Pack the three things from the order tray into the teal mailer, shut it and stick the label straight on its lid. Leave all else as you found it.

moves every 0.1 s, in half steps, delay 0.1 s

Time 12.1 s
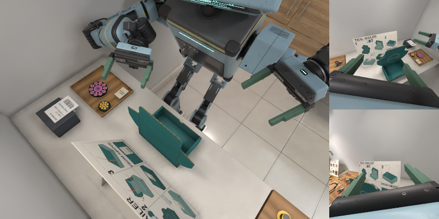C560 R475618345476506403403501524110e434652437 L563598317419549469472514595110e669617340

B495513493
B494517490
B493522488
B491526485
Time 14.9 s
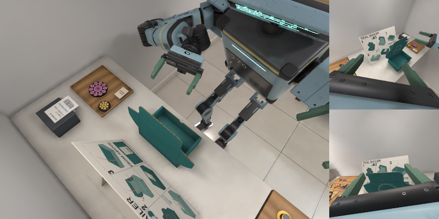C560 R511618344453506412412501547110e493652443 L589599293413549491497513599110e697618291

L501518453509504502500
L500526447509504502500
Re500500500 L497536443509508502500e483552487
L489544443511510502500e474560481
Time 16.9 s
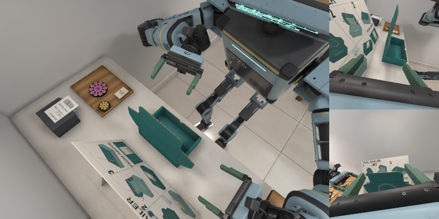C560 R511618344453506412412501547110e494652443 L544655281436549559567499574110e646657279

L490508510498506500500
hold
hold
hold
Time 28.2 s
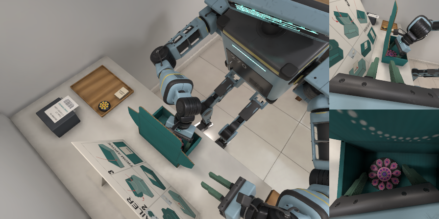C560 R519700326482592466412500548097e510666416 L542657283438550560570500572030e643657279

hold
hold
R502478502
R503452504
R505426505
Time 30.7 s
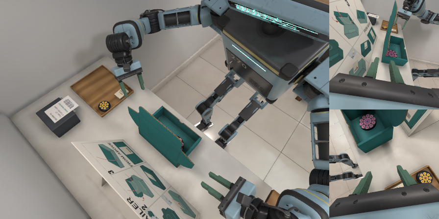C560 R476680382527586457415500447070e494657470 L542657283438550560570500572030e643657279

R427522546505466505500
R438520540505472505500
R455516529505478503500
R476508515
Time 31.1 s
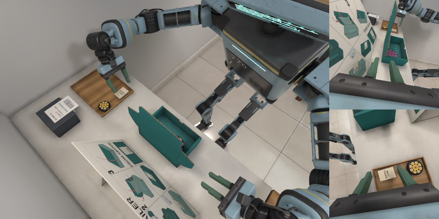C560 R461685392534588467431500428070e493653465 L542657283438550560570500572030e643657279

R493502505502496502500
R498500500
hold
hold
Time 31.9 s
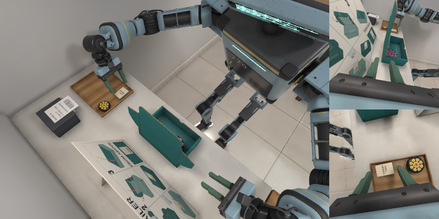C560 R460689393535589470435500424070e493654463 L542657283438550560570500572030e643657279

R509542494
R506534497
R502520498
hold
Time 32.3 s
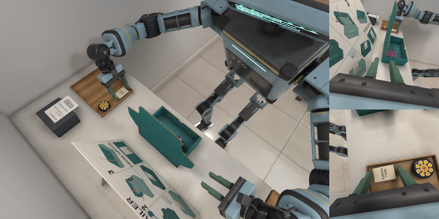C560 R461698391536589470436500424070e494658463 L542657283438550560570500572030e643657279

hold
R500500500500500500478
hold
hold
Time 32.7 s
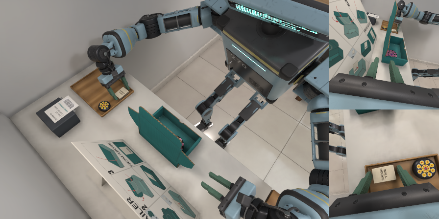C560 R461699391535589470436500424064e494658463 L542657283438550560570500572030e643657279

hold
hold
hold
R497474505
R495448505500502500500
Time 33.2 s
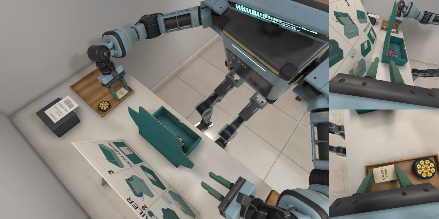C560 R461698391536589471436500424058e494658463 L542657283438550560570500572030e643657279

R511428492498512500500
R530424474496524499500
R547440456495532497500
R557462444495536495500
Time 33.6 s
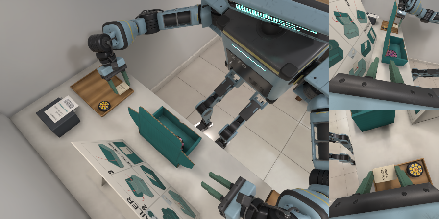C560 R465683388531588465426499432060e493654465 L542657283438550561570500572030e643657279

R560476440495538495500
R560478440495538495500
R562480441495538495500
R564484439495538497500
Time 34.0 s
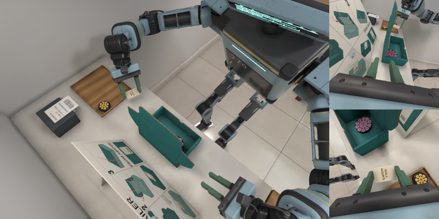C560 R478678375522586455410499456058e493656466 L542657283438550561570500572030e643657279

R562488439497538496500
R563490437499538496500
R563492437500538498500
R563496435500538500500
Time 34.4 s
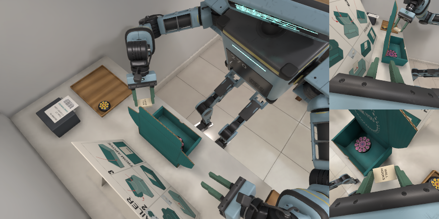C560 R491675361509586449401501484058e494658460 L542657283438550561570500572030e643657279

R563500435502538500500
R565502435502538500500
R563502435502538500500
R565502435502538498500
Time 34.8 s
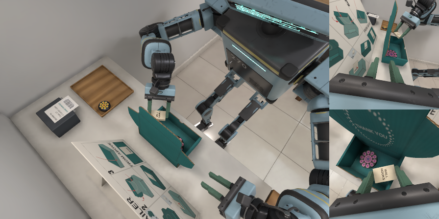C560 R505675347494586450401500513058e495659445 L542657283438550560570500572030e643657279

R563502437502538498500
R562502439502536500500
R553502449502530500500
R541502461502524500500
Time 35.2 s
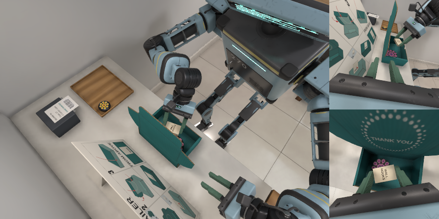C560 R518676333481587455408500539058e502659425 L542657283438550560570500572030e643657279

R523500479500514500500
hold
hold
R495518497504500497500
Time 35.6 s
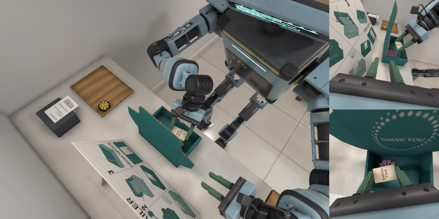C560 R523676329477587457412500547058e506658416 L542657283438550560570500572030e643657279

R493540493507500497500
R490560492509500496500
R490570492511500494500
R491564494509500494500
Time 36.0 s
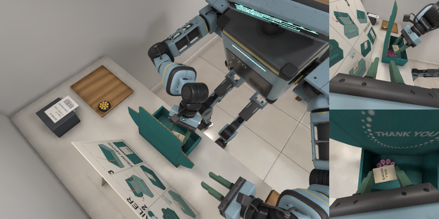C560 R521686328480590462412500547058e507660416 L542657283438550560570500572030e643657279

R493550495
R495540497502500500500
R497534496502500500510
R500518498500500500509
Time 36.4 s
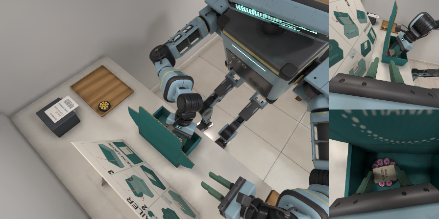C560 R520697327482592465412500547058e509665416 L542657283438550560570500572030e643657279

hold
hold
R500500500
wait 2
R500478502
R503452504
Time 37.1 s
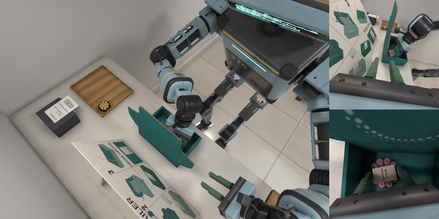C560 R520698327481592465412500547067e509666417 L542657283438550560570500572030e643657279

R505426505
R504412509500500500505
R488416525498502502500
R467434543496506503500e475482529
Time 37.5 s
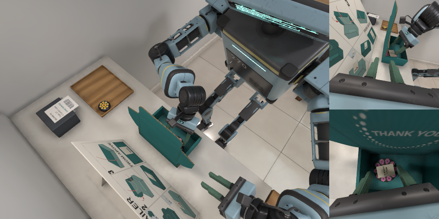C560 R520683328481592465412500547072e507659415 L542657283438550561570500572030e643657279

R446460559493508503500
R432484570491510506500
R426498573491510506500
R424502570491510506500
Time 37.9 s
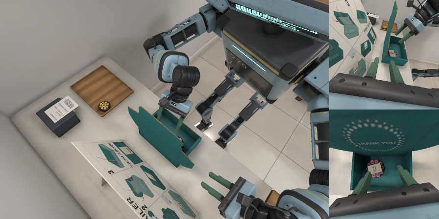C560 R510674340476589461415500552072e500657426 L542657283438550561570500572030e643657279

R421504564493510503500
R416508559494508503500
R411512554496508503500
R407518548498508502500
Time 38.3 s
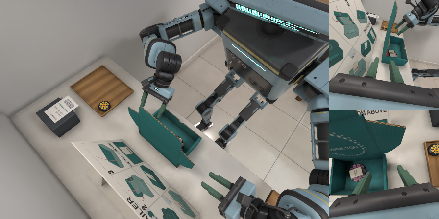C560 R493675354470586458418500558072e495659445 L542657283438550560570500572030e643657279

R408520542500508500500
R406522538502506500500
R406522538502506500500
R406524538502508500500
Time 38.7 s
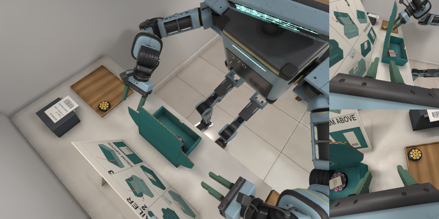C560 R472679364468586460422500562072e494659457 L542657283438550560570500572030e643657279

R406524538502508500500
R411522535500506500500
R428516530500504500500
R453510519500504500500
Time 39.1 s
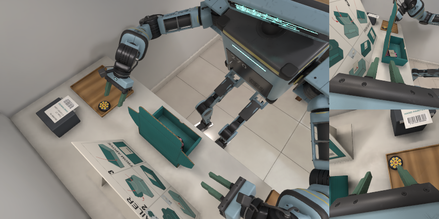C560 R452684373467586462425500566072e494659462 L542657283438550560570500572030e643657279

R473504509
R489502504
hold
hold
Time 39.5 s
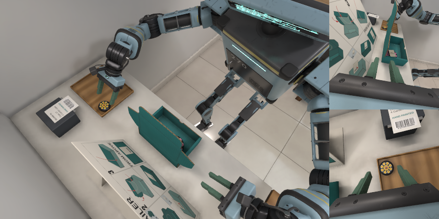C560 R445685375466586463426500567072e494658463 L542657283438550560570500572030e643657279

hold
R487516494
R476532490
R477542488
